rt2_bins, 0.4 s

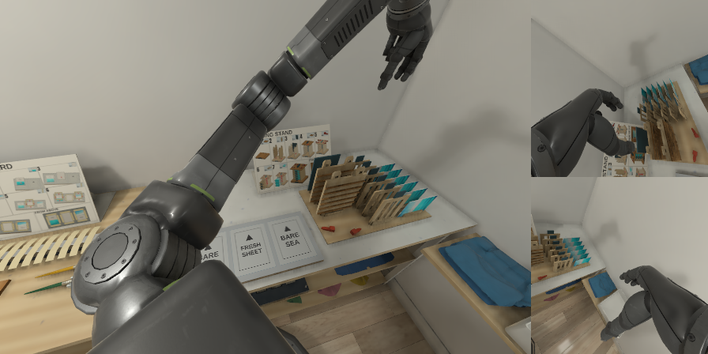R 462 -227 630, 0 0 -100, 100 0 0, 96, tips 15 -12 123, 21 106 124, 4 106 125, -13 107 122, -28 104 102. L 588 181 567, 10 8 -99, -99 13 -9, 69, tips 15 -4 125, 24 -86 126, 6 -90 125, -10 -40 66, -21 -39 60. Base. Head 46 42. Camera 51 59 671, 52 53 -67, 72 -70 0

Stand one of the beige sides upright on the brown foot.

0 128 128 128 128 128 128 0 128 128 128 128 128 128 128 128 128 128 128 128 128 128 128 138 121 58 154 109 78 125 128 123 128 128 132 128 128 133 128 128 128 128 128 128 128 128 128 128 128 128
